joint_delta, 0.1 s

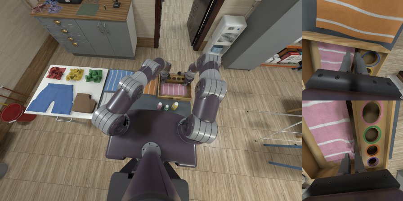R joints 9 67 21 64 0 29 80, 521 -267 872, -1 0 -100, 100 1 -1, 17. L joints -28 80 11 47 0 42 -61, 523 -61 874, 0 0 -100, 100 0 0, 17. Torso joints 861. Base. Camera 0 3 1710, 36 4 -93, 9 -100 0

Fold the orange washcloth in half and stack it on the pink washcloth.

R498469504522501506501503 L501466506524500505499503 B500500500
